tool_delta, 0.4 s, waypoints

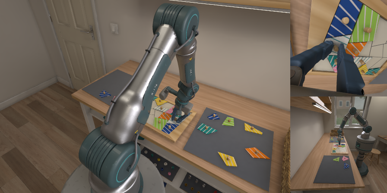R 164 712 696, -15 98 12, -82 -19 55, 17. Base. Camera 1580, 0 62 78, 100 1 0

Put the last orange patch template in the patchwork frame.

R499497468501500501500 B500499500
